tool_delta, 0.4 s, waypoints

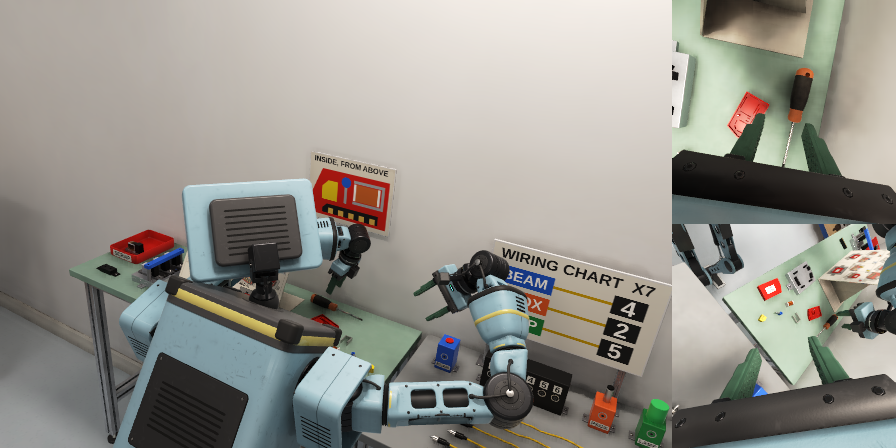R 278 716 1169, -59 74 33, -44 -63 64, 60. L 51 869 1500, -29 94 18, 53 0 85, 47. Base. Camera 979, 3 40 92, 100 -6 0

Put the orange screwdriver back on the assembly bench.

R500500500 L504484471500500500500 B500500500
